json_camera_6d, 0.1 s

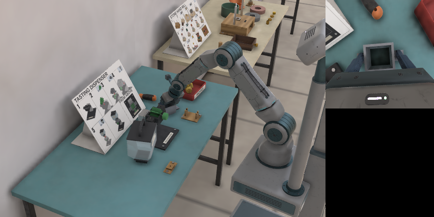R 23 -16 2277, -28 50 82, 82 -32 48, 85. Base. Camera 2092, 0 -82 -57
{"arm": {"position": [0.023, -0.016, 2.277], "rotation": [-0.499, -0.804, 0.322, 0.820, -0.317, 0.477], "gripper": 0.085}, "base": [0.000, 0.000, 0.000]}

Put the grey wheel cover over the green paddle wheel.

{"arm": {"position": [0.022, -0.016, 2.278], "rotation": [-0.499, -0.805, 0.322, 0.820, -0.317, 0.477], "gripper": 0.045}, "base": [0.000, 0.000, 0.000]}
